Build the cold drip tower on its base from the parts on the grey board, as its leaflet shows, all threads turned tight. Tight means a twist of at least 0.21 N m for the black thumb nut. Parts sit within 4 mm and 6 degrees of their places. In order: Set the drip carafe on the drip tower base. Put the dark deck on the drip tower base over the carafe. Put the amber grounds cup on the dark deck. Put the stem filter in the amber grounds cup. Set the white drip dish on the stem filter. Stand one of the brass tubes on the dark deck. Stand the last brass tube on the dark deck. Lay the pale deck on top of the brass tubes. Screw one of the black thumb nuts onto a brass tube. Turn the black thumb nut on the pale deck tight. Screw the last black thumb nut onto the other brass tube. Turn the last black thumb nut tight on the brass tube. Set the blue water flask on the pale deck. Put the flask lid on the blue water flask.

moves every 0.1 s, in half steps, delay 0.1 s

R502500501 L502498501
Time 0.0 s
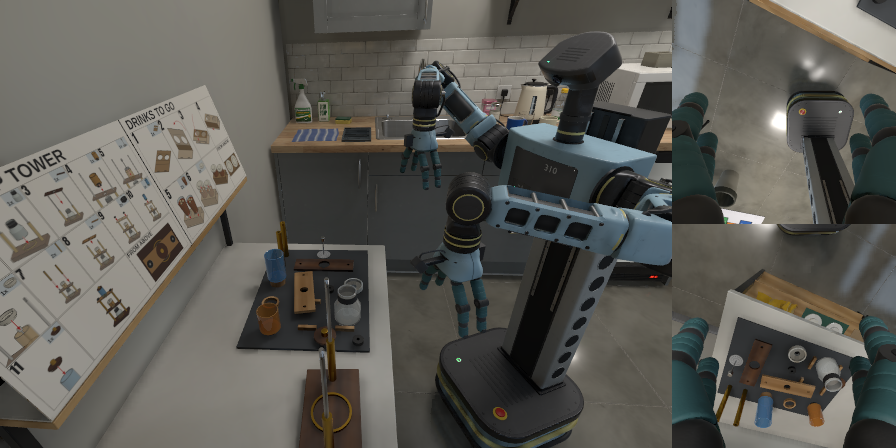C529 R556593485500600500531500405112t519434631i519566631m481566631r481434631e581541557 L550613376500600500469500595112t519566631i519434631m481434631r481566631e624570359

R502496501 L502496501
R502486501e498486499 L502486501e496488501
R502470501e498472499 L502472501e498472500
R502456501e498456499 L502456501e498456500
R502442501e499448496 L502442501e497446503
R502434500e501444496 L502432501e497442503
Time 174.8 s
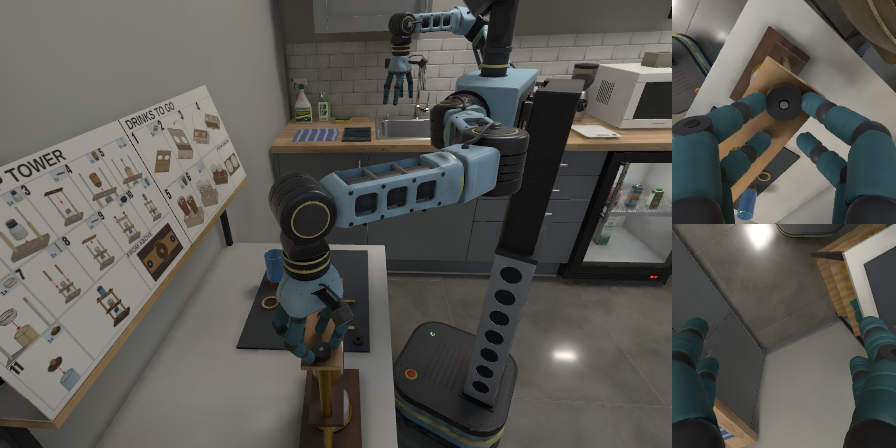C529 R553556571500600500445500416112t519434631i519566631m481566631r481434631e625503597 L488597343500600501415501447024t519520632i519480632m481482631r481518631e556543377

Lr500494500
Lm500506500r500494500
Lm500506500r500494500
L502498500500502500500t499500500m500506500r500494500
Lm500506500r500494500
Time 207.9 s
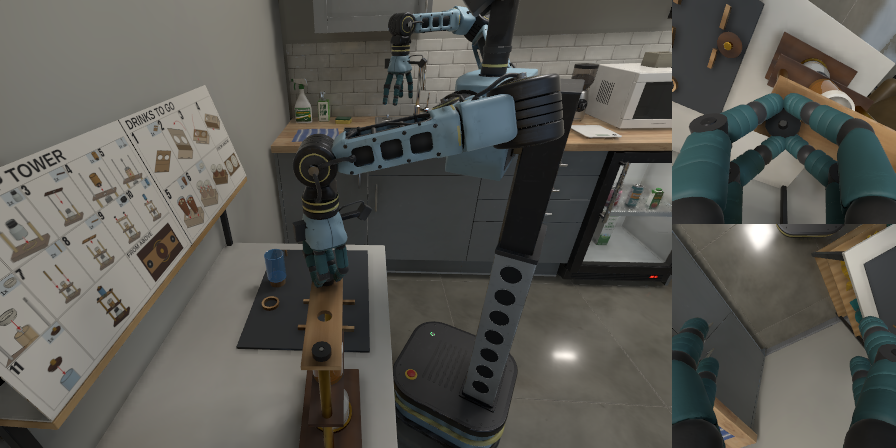C529 R553556571500600500445500416112t519434631i519566631m481566631r481434631e625503597 L492596379501600500530500405000t519507630i519492630m481495629r481507630e567527380

L504502501500646500500t500502500i500500501m500496501r500501500
L504500501500646500500
L504500501500646500500
L504500501500638500500t500500501m500497502
L504500501500598500500t500497500i500504498m500501500r500496499
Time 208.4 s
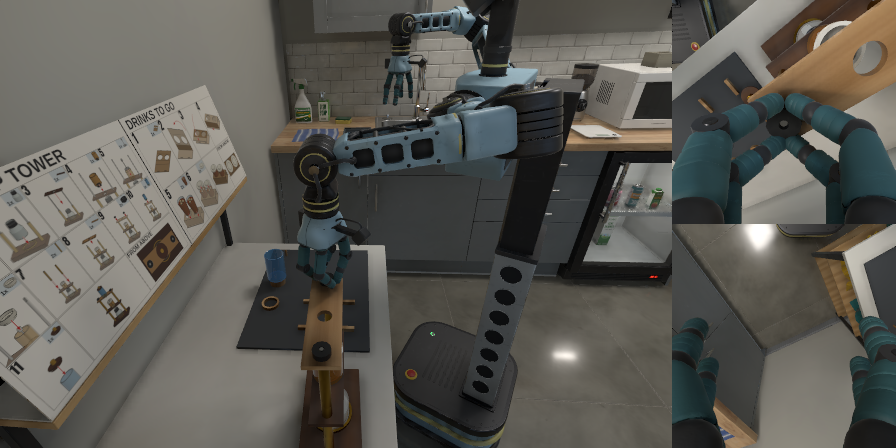C529 R553556571500600500445500416112t519434631i519566631m481566631r481434631e625503597 L492596379500600499430500429000t519509630i519492631m481494629r481508630e567531379

L504500499500552500500t500495499i500507497m500505499r500493498
Lt500497499i500506498m500504499r500494498
Li500504499m500502500r500496499
Lt499499500i500503499m500501500r500497499
Lt499500500i500502499r500498499
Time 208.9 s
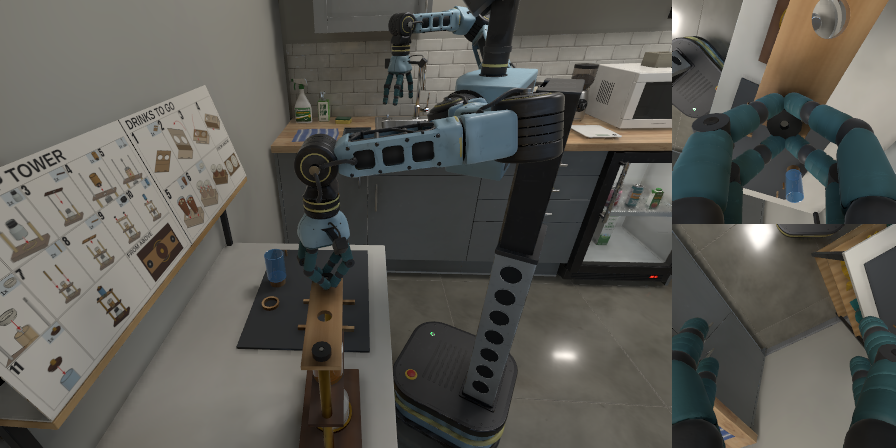C529 R553556571500600500445500416112t519434631i519566631m481566631r481434631e625503597 L492596379500600499406500465000t519507631i519493631m481494630r481508631e568532379

Li500501499m500499500r500498499
L504502499500494500500t500502500i500499500m500497501r500501500
L504502499500474500500t500505500i500495500m500494501r500504500
L504500499498432500500t500506500i500494500m500492501r500506500
L502500500498392500500t500506500i500493500m500492501r500506500
L502498500498368500500i500496500m500494500r500505500e497488503
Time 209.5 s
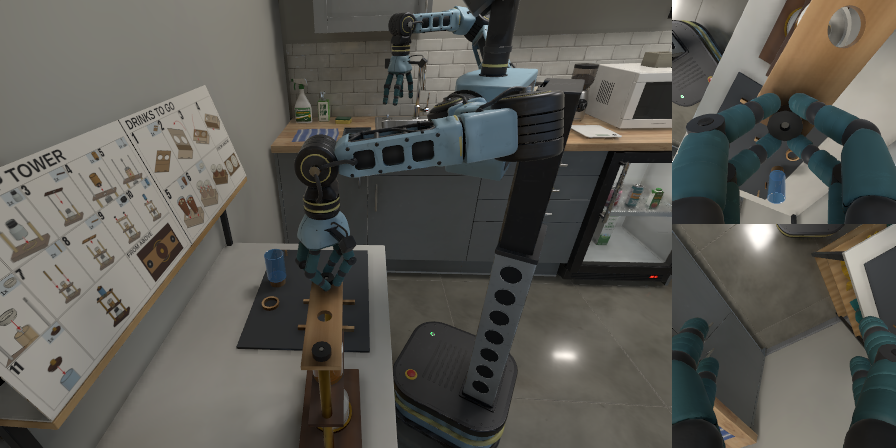C529 R553556571500600500445500416112t519434631i519566631m481566631r481434631e625503597 L492597379501600499417500445008t519512631i519488631m481489631r481512631e567531379

L502498500500358502500t500501500m500498500
L502498501500354502500r500501500
L504498501500354500500r500499500
L504498501500354500500
L502498501500354500500
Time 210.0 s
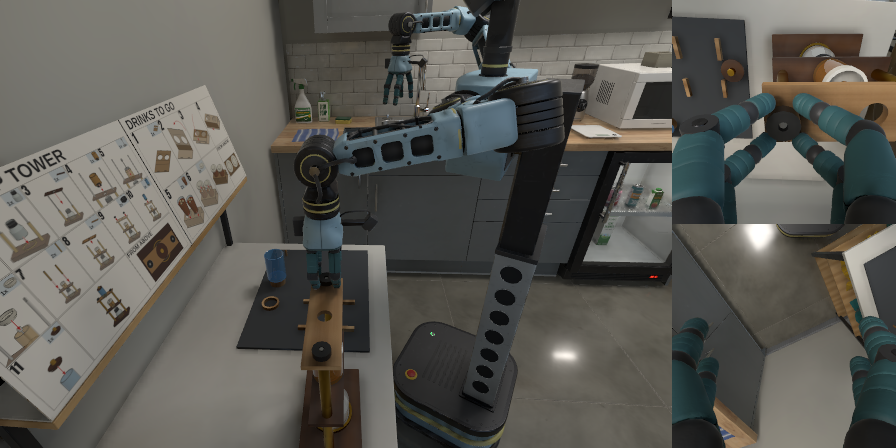C529 R553556571500600500445500416112t519434631i519566631m481566631r481434631e625503597 L492597379501600499507499400012t519514631i519486631m481486631r481515631e567528380

L502498501500354500500
L502498500500354500500
L504498499500354500500
L504498499500354502500
L504498501500354502500e498480509
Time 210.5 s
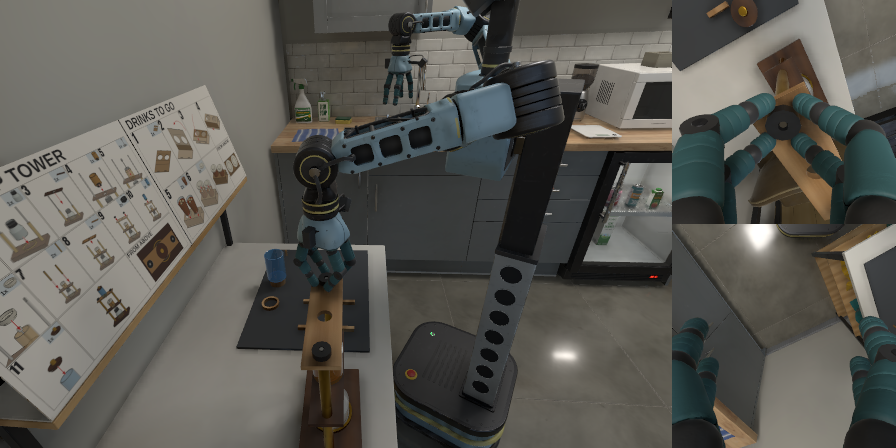C529 R553556571500600500445500416112t519434631i519566631m481566631r481434631e625503597 L492597379501600501591499459012t519514631i519486631m481486631r481514631e565523381

L502498501500354500500
L502498501500354500500
L502498501500354500500
L504498501498354500500
L504498501498356500500
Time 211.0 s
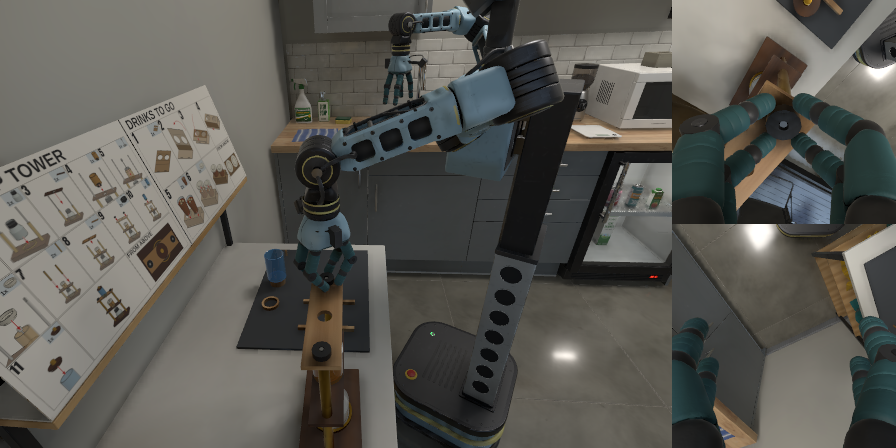C529 R553556571500600500445500416112t519434631i519566631m481566631r481434631e625503597 L492597379500600501579499561012t519514631i519486631m481486631r481514631e564518384

L502498501499356502500
L502498501500354502500
L504498499500354502500
L504498499500354500500
L504498499500354500500
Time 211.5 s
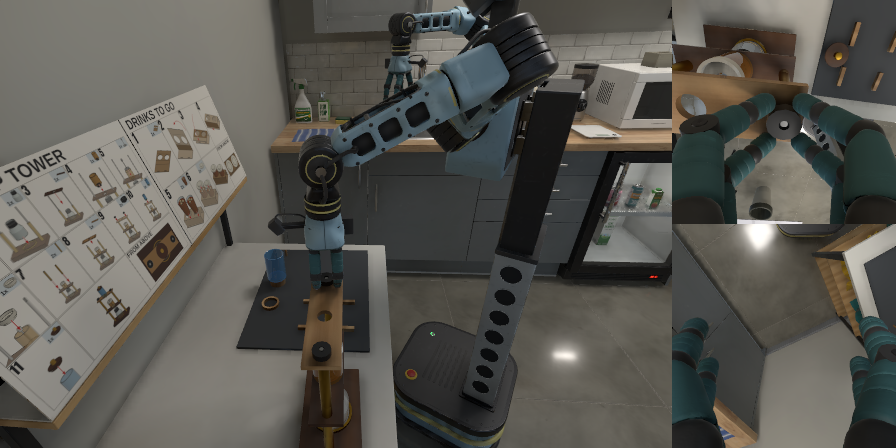C529 R553556571500600500445500416112t519434631i519566631m481566631r481434631e625503597 L492597379499600500483499599012t519514631i519486631m481486631r481514631e562510388

L502496501500354500500
L502496501498354500500
L502498501498370500500
L502498501500412500500
hold
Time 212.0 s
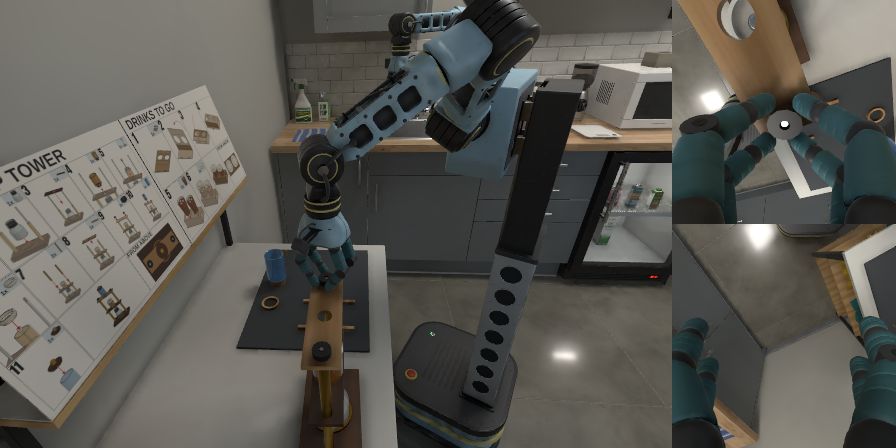C529 R553556571500600500445500416112t519434631i519566631m481566631r481434631e625503597 L492596379500600499407500536012t519514631i519486631m481486631r481514631e556502394

L504498499500486500500
hold
hold
L502498501500506500500t500499500i500502500m500502500r500498500
L502498501500520500500t500496500i500504500m500504500r500496500
